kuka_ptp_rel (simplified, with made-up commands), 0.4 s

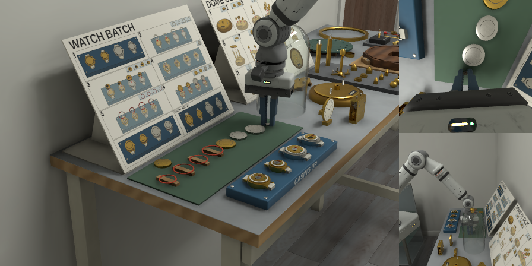R joints -17 43 99 0 39 75, 592 166 18, -1 0 -100, 85 53 -1, 10. Torso joints 530. Camera -326 1073 565, 73 -55 -41, -61 -80 -1

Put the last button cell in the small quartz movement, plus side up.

PTP_REL {A1 -0.41, A2 -3.31, A3 1.78, A4 -0.02, A5 1.51, A6 0.44}
GRIP(6.3)
